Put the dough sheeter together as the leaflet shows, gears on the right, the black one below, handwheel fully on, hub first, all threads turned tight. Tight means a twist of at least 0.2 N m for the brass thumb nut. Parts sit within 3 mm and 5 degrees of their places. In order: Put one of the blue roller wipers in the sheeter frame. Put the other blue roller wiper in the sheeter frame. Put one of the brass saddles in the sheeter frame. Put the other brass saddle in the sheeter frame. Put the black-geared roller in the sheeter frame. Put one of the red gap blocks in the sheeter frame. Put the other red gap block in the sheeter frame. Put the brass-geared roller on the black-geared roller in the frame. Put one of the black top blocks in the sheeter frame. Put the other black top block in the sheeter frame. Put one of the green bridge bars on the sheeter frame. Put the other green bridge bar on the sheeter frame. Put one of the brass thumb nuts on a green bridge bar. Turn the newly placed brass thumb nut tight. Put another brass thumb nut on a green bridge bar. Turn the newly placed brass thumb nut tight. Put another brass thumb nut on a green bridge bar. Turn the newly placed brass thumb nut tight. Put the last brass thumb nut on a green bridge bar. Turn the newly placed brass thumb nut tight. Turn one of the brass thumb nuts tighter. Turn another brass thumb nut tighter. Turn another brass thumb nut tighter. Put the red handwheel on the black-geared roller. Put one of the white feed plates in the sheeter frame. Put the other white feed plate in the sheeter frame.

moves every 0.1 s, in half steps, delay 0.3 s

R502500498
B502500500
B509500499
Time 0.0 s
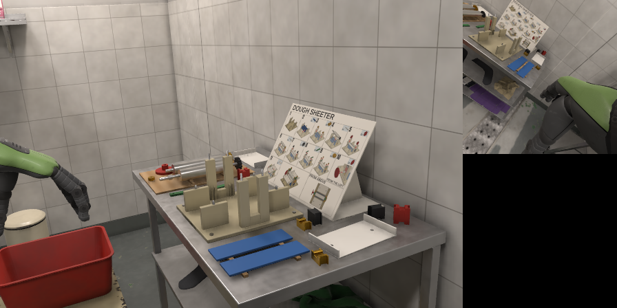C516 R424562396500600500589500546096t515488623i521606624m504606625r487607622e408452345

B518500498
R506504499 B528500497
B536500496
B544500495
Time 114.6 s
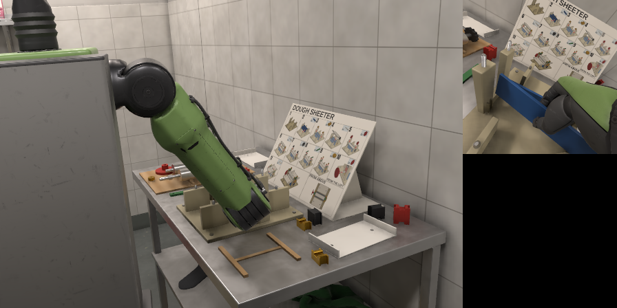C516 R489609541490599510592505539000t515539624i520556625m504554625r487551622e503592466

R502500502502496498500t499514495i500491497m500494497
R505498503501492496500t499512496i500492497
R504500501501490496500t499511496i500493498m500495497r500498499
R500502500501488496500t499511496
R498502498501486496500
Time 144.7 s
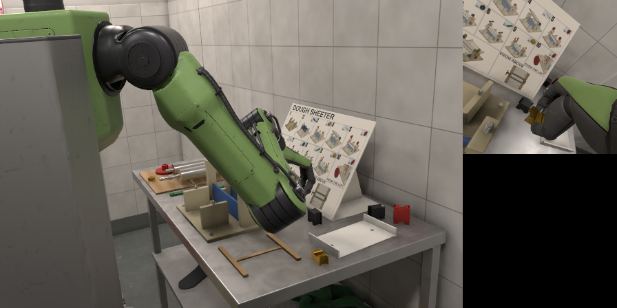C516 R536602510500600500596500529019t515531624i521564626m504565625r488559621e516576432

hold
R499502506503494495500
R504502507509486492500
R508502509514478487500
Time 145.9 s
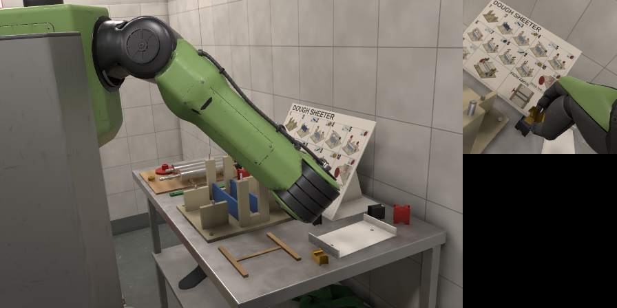C516 R542600513513596524577475559019t515531624i521564626m504565625r488559621e530560414

R493478514505466495500t501516495
R487476515503464497500
R483476516500464498500
R477474519498464498500
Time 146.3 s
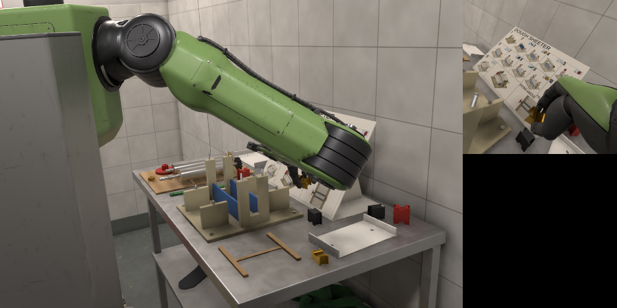C516 R542597515510594533560468573019t515531624i521564626m504565625r488559621e538548410

R472474522495464497500
R466474524493464497500
R462474522493464497500
R460474523491466498500
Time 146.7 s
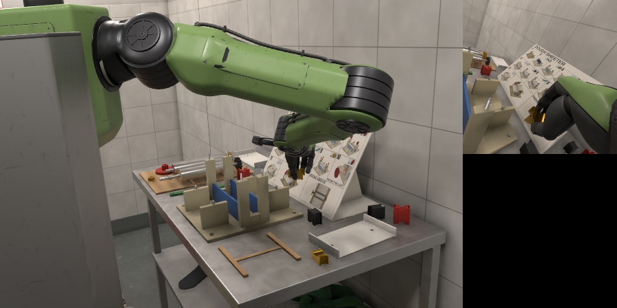C516 R537590518502594534534468588019t515531624i521564626m504565625r488559621e550522417

R458474521491466496500
R455476520491466494500
R453476518491466494500
R450478513489466494500
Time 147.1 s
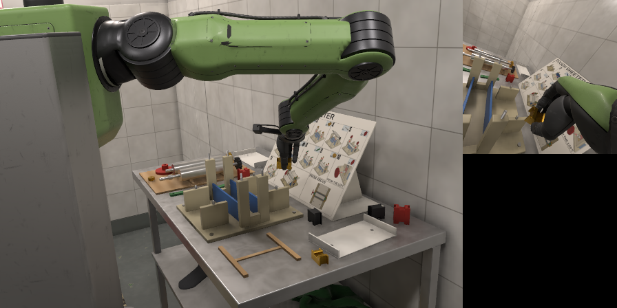C516 R530585521496596529512472595019t515531624i521564626m504565625r488559621e552508426

R447484509486468493500
R447492501484468491500
R448500495484470493500
R457510489484474493500
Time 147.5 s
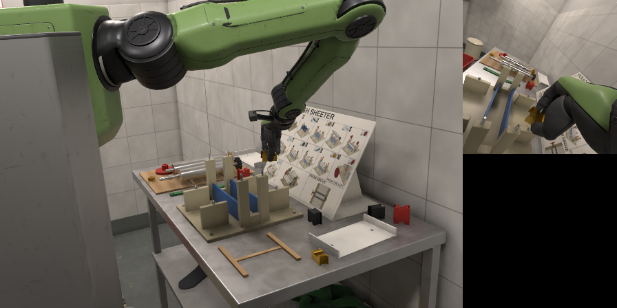C516 R519579523495598518483482597019t515531624i521564626m504565625r488559621e550487443

R468516486486478493500t501515495
R479518488489484494500
R488516490493490495500
R493510495496494499500
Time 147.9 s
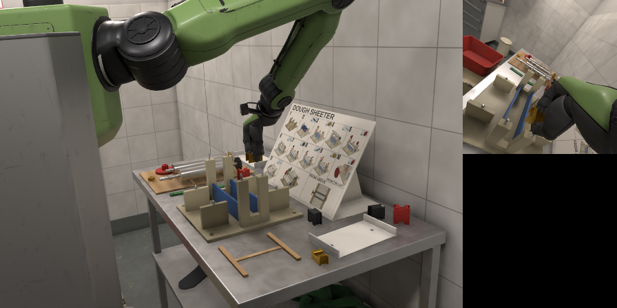C516 R510580520498600505463494593019t515531624i521564626m504565625r488559621e545478455

hold
hold
hold
hold
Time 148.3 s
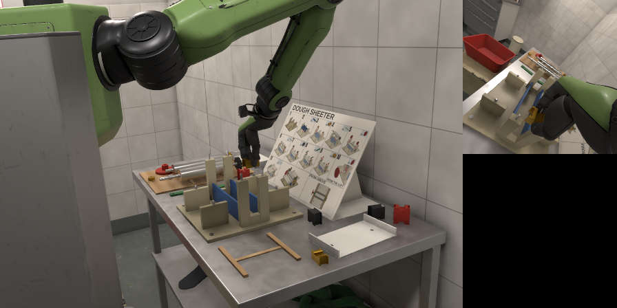C516 R509582517499600501458498591019t515530624i521564625m504564625r488559621e544477457

hold
R497504505500502500500
R499504504498504502500
hold
R497504505500502502500
hold
R497502505500500500500
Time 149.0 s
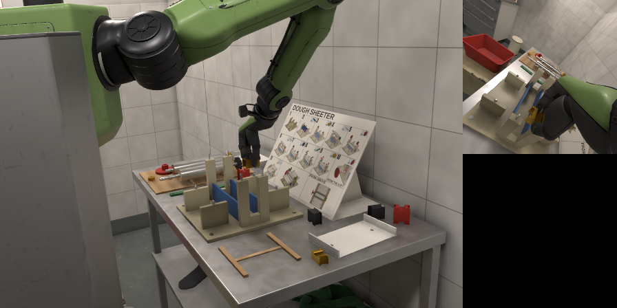C516 R509582517498600501459498591019t515530624i521564625m504564625r488559621e544477457

hold
R497504505498500500500
R497506503498500502500
R497504503498500502500
